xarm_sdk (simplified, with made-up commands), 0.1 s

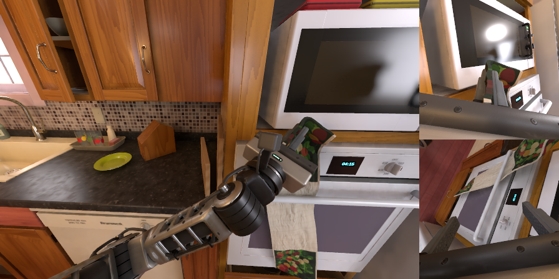R 341 -515 1245, 34 62 -71, 42 57 71, 110. L 442 -124 1247, 71 -59 38, -49 -80 -33, 3. Head 10 24. Camera 131 16 1354, 90 16 -41, 17 -98 0
right.set_servo_cartesian([341.5, -514.8, 1245.2, 135.0, -3.6, 147.8])
right.set_gripper_position(850)
left.set_servo_cartesian([441.8, -123.6, 1246.7, -41.6, -59.8, -174.0])
left.set_gripper_position(24)
head.move(10.0, 24.1)

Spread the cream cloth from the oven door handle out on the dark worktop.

right.set_servo_cartesian([341.4, -515.0, 1245.1, 135.0, -3.6, 147.8])
left.set_servo_cartesian([445.0, -103.3, 1295.6, -36.3, -67.8, -179.0])
left.set_gripper_position(8)
head.move(10.0, 24.0)
